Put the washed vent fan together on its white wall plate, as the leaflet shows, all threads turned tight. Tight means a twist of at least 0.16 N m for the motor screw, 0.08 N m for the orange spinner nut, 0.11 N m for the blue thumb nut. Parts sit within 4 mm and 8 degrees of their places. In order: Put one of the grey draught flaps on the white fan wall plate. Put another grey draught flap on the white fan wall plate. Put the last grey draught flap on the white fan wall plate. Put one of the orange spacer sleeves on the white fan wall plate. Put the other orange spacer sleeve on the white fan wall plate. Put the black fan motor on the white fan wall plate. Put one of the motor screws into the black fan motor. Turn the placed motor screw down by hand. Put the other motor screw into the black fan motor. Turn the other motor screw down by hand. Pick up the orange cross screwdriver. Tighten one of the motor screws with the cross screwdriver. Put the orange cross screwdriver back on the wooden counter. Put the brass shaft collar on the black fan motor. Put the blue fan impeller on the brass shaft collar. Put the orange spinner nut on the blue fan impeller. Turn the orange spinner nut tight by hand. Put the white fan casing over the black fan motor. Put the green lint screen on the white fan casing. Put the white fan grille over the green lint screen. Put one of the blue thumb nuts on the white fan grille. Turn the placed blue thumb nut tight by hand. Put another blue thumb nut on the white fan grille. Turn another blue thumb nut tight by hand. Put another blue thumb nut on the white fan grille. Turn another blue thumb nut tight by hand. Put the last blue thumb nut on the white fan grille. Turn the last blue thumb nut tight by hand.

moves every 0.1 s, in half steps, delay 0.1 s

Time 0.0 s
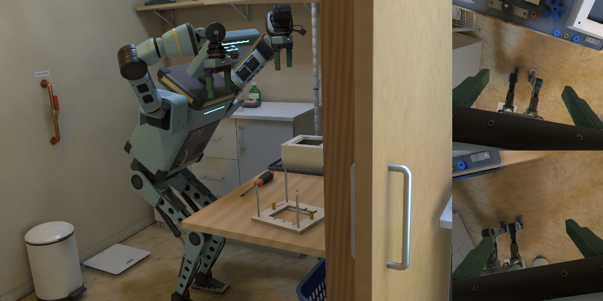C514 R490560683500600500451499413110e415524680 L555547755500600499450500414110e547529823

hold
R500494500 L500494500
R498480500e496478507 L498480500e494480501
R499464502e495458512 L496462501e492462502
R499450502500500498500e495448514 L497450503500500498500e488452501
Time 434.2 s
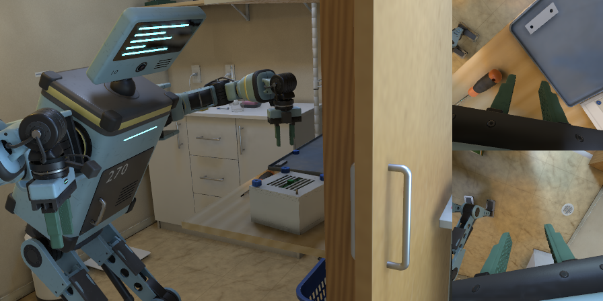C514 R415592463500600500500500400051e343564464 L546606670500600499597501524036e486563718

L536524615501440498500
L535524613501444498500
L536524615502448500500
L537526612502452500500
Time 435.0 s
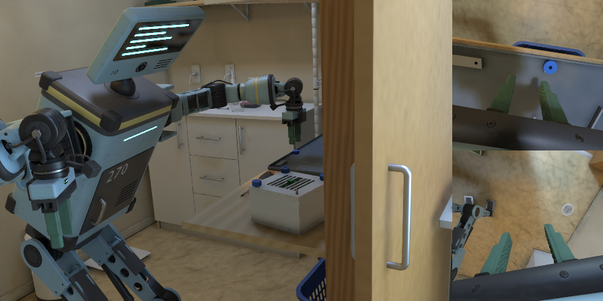C514 R415592463500600500500500400051e343564464 L560616714499600500559501581036e483565720

L511520526
L504508507500500500500
hold
hold
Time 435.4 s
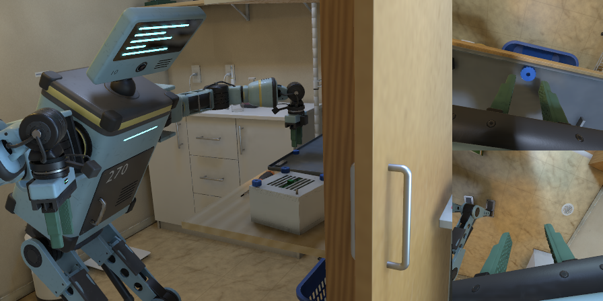C514 R415592463500600500500500400051e343564464 L562621721500600500555500584036e485566719

L500516500
L500534500
L500540500
L500534500
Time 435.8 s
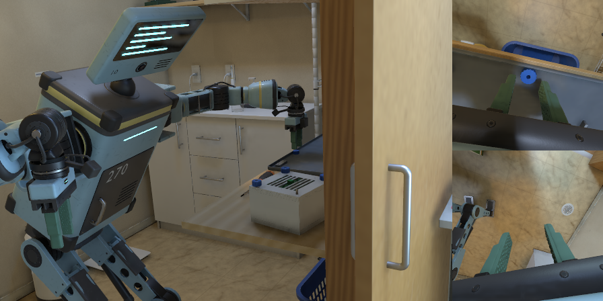C514 R415592463500600500500500400051e343564464 L562625721500600500555500584036e485567719

L500520500
hold
hold
L500498500500500500464
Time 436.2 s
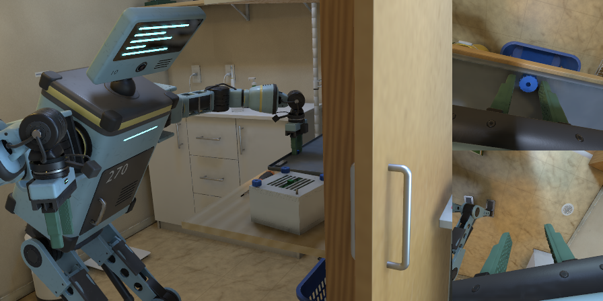C514 R415592463500600500500500400051e343564464 L562629721500600500555500584036e485568718

hold
hold
hold
hold
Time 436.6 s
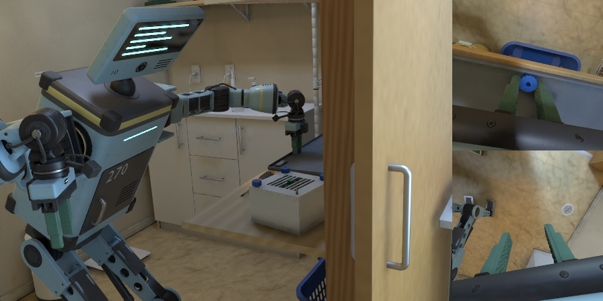C514 R415592463500600500500500400051e343564464 L562629721500600500555500584024e485568718

hold
L500492500
L499484494
L487470466
L475460434
L466460408
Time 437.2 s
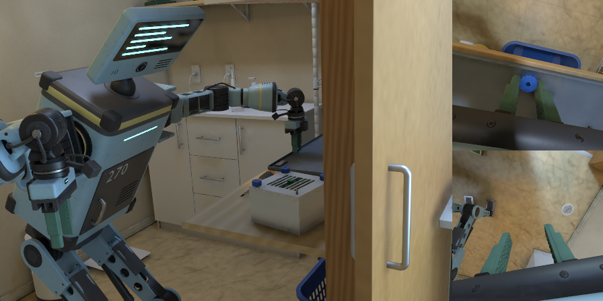C514 R415592463500600500500500400051e343564464 L561624717500600500555500584024e482566721

L463464396
L460468391500494500500
L459470389498486500500
L459474389499478502500
